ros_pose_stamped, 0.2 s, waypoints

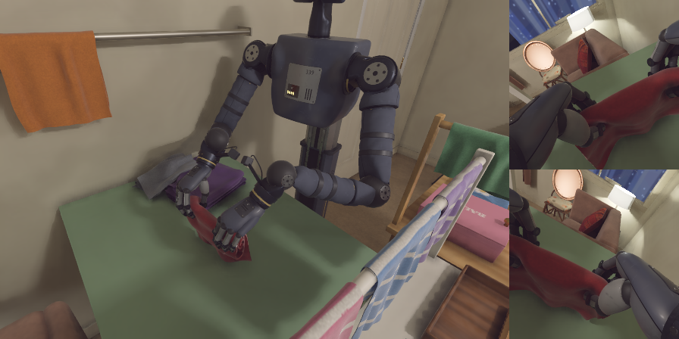R 564 -43 924, 15 22 -96, 98 -11 13, 15, tips 17 34 123, 21 64 125, 4 64 125, -13 60 122, -28 61 109. L 580 93 925, 9 -26 -96, -98 12 -13, 16, tips 17 -33 123, 21 -64 126, 4 -63 126, -13 -60 122, -28 -59 109. Base. Camera 918 458 1441, -66 -54 -53, -64 76 3
right_pose: {position: {x: 0.5642, y: -0.0431, z: 0.9241}, orientation: {x: -0.735, y: -0.665, z: -0.134, w: 0.032}}
right_gripper: {position: 0.0146}
right_thumb: {thumb_x: 0.0166, thumb_y: 0.0343, thumb_z: 0.1233}
right_index: {index_x: 0.0211, index_y: 0.0637, index_z: 0.1248}
right_middle: {middle_x: 0.0035, middle_y: 0.0640, middle_z: 0.1247}
right_ring: {ring_x: -0.0126, ring_y: 0.0605, ring_z: 0.1223}
right_little: {little_x: -0.0280, little_y: 0.0610, little_z: 0.1091}
left_pose: {position: {x: 0.5797, y: 0.0931, z: 0.9250}, orientation: {x: 0.651, y: -0.746, z: 0.128, w: 0.049}}
left_gripper: {position: 0.0156}
left_thumb: {thumb_x: 0.0171, thumb_y: -0.0330, thumb_z: 0.1235}
left_index: {index_x: 0.0209, index_y: -0.0637, index_z: 0.1257}
left_middle: {middle_x: 0.0043, middle_y: -0.0634, middle_z: 0.1256}
left_ring: {ring_x: -0.0128, ring_y: -0.0602, ring_z: 0.1220}
left_little: {little_x: -0.0275, little_y: -0.0595, little_z: 0.1095}
base: {forward: 0.0000, left: 0.0000, turn_left: 0.000}

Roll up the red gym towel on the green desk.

right_pose: {position: {x: 0.5683, y: -0.0436, z: 0.9273}, orientation: {x: -0.734, y: -0.664, z: -0.135, w: 0.031}}
right_gripper: {position: 0.0006}
right_thumb: {thumb_x: 0.0162, thumb_y: 0.0438, thumb_z: 0.1201}
right_index: {index_x: 0.0207, index_y: 0.0573, index_z: 0.1229}
right_middle: {middle_x: 0.0037, middle_y: 0.0612, middle_z: 0.1236}
right_ring: {ring_x: -0.0126, ring_y: 0.0597, ring_z: 0.1220}
right_little: {little_x: -0.0279, little_y: 0.0619, little_z: 0.1091}
left_pose: {position: {x: 0.5840, y: 0.0927, z: 0.9282}, orientation: {x: 0.652, y: -0.746, z: 0.129, w: 0.048}}
left_gripper: {position: 0.0006}
left_thumb: {thumb_x: 0.0167, thumb_y: -0.0444, thumb_z: 0.1202}
left_index: {index_x: 0.0205, index_y: -0.0550, index_z: 0.1231}
left_middle: {middle_x: 0.0046, middle_y: -0.0602, middle_z: 0.1240}
left_ring: {ring_x: -0.0126, ring_y: -0.0577, ring_z: 0.1211}
left_little: {little_x: -0.0274, little_y: -0.0593, little_z: 0.1095}
base: {forward: -0.0001, left: 0.0000, turn_left: 0.000}
